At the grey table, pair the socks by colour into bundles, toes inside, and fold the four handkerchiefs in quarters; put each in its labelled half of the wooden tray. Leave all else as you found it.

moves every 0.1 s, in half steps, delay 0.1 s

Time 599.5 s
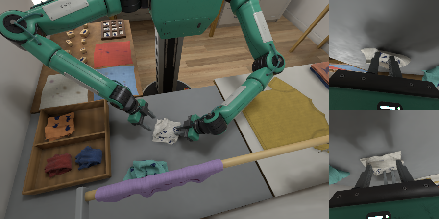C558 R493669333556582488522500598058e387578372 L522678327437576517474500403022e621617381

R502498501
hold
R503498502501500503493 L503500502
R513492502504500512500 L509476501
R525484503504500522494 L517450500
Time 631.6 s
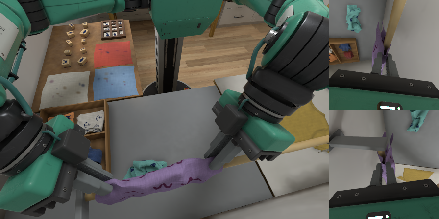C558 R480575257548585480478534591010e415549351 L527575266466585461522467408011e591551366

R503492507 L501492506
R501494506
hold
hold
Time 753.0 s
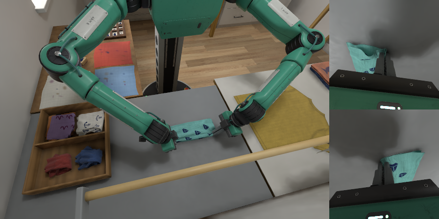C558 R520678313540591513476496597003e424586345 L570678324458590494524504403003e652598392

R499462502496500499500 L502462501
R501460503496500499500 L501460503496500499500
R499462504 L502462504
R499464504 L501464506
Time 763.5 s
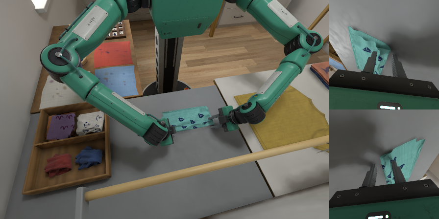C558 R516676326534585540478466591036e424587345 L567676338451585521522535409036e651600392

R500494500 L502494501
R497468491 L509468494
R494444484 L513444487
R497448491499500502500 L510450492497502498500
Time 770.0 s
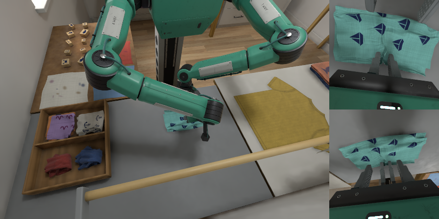C558 R540662340490590542403500477060e459583336 L537679355510591460403500476019e609581367

hold
hold
L501500503500500500495
hold
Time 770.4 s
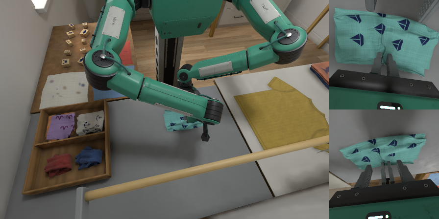C558 R540662340490590542403500477060e459583336 L537679355510591459403500476007e609581367

hold
hold
L502500501500500500495
hold
hold
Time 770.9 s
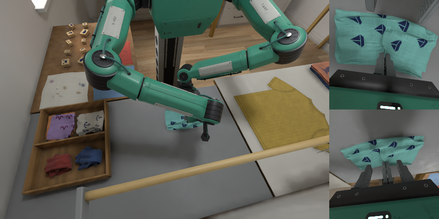C558 R540662340490590542403500477060e459583336 L537679355510591459403500476002e609581367

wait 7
L500490500
L500482500
L502476501e501476498
L501474503e506478499
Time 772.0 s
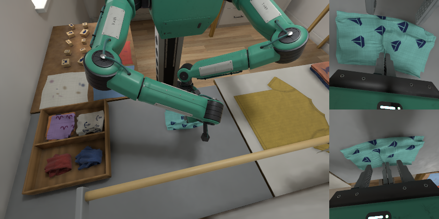C558 R540662340490590542403500477060e459583336 L537677355510591459403500476002e610580367

Re506494499 L499476502e506482499
L502478501e507484500
L502486501
hold
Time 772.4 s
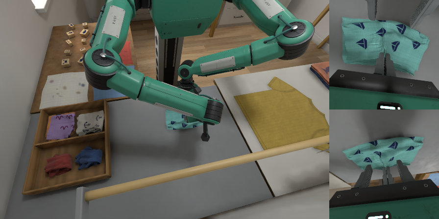C558 R540662340490590542403500477060e459582335 L537673355510591459403500476002e610576367

hold
R500510507499500502506
R498524513499500502510
R498530513
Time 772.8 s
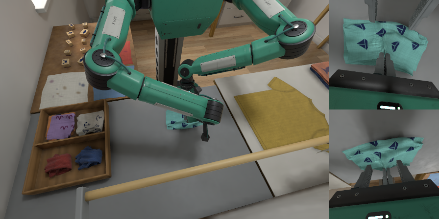C558 R540663340490590541403500477060e459582335 L537672355510591459403500476002e610575367

R499530512
R499528512
R496528512
R498530511
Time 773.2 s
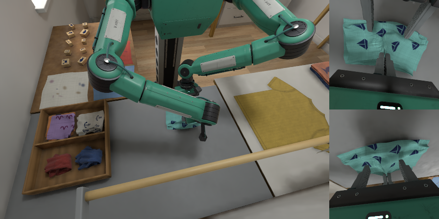C558 R540669342489590541403499477070e460586336 L537672355510591459403500476002e610575367

R499530509
R500530507
R499528504
R499516502
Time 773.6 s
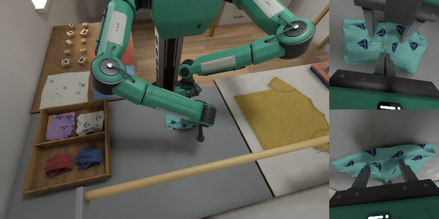C558 R540677344489590542403499477070e460590337 L537672355510591459403500476002e610575367

hold
hold
hold
R499502502500500500493
hold
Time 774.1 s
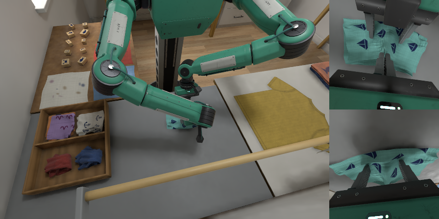C558 R540679344490590542403500476069e460592337 L537672355510591459403500476002e610575367

R499502502499500502500
hold
R498502503499500502494
hold
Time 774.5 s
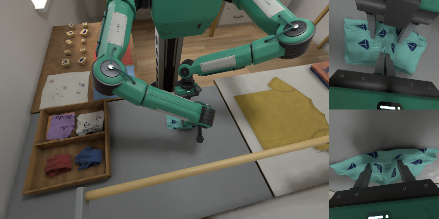C558 R540679344490590542403500476063e460592337 L537672355510591459403500476002e610575367

hold
hold
R498502503499500502493
hold
hold
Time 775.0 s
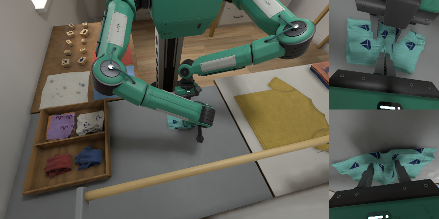C558 R540679344490591541403500476050e460591337 L537672355510591459403500476002e610575367

hold
R498502503502500501494
hold
hold
hold
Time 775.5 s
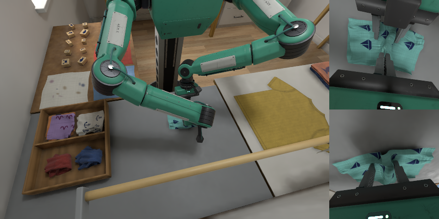C558 R539679344490590542403500476044e460592337 L537672355510591459403500476002e610575367

R499502504499500502494
hold
hold
hold
R498500503500500500493
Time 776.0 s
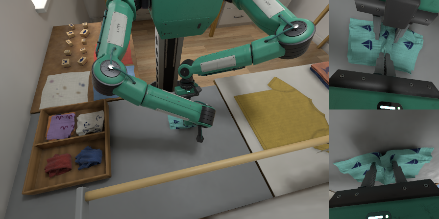C558 R540679344490590541403500476038e460591337 L537672355510591459403500476002e610575367

hold
hold
R499500504
R499500504499500502494
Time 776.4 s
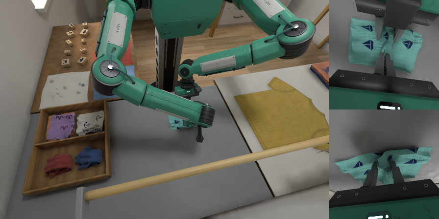C558 R539679345490590541403500476032e460592337 L537672355510591459403500476002e610575367

hold
hold
hold
R499500502500500500494
R498500503
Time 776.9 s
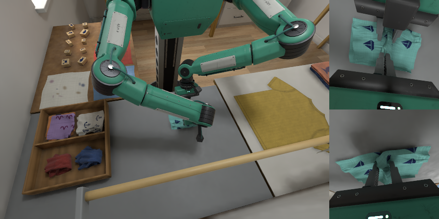C558 R539679345490591541403500476026e460591337 L537672355510591459403500476002e610575367

hold
hold
R501500503502500501493
hold
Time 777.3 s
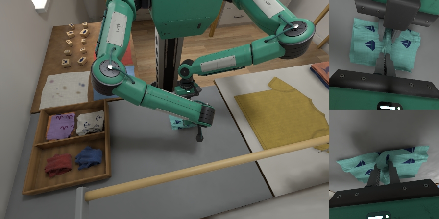C558 R539679345490591541403500476020e460591337 L537672355510591459403500476002e610575367

hold
hold
R499500504499502502495
hold
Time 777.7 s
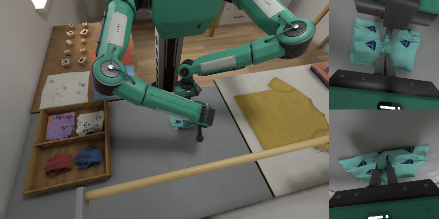C558 R539679345490590542403500476013e460592337 L537672355510591459403500476002e610575367

R501500503500500500500
hold
R499500502500500500495
R499498502
R501498503
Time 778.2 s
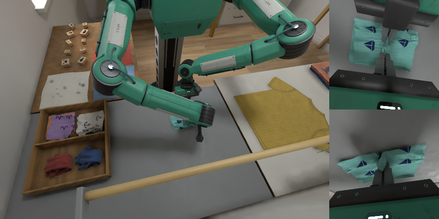C558 R539679345490590542403500477003e460591337 L537672355510591459403500476002e610575367

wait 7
L499496504499500502524
L499494504
L501496503500500500500
L501498503
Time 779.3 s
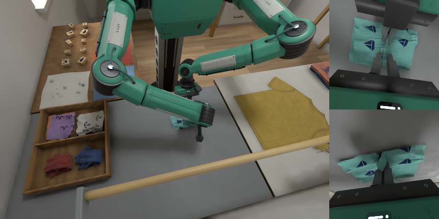C558 R539678345490590542403500477003e460591337 L537671355510591459403500476014e610575367

hold
hold
R501496503 L499484509
R501492503 L499472516
